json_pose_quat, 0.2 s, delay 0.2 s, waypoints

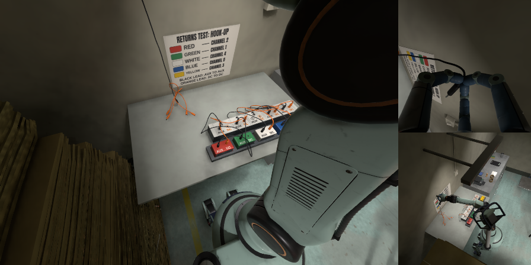R 643 162 1445, 92 -1 -40, 36 -43 83, 0, tips 0 -11 133, 3 3 133, -8 4 132. Base. Camera 39 188 1503, 51 -17 -85, -31 -95 0
{"arm": {"position": [0.643, 0.162, 1.445], "rotation": [0.296, 0.709, 0.446, 0.460], "gripper": 0.000, "thumb": [0.000, -0.011, 0.133], "index": [0.003, 0.003, 0.133], "middle": [-0.008, 0.004, 0.132]}, "base": [0.000, 0.000, 0.000]}

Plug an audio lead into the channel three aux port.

{"arm": {"position": [0.643, 0.161, 1.524], "rotation": [0.390, 0.603, 0.497, 0.487], "thumb": [0.000, 0.003, 0.123], "index": [-0.014, -0.008, 0.116], "middle": [0.008, -0.005, 0.117]}}
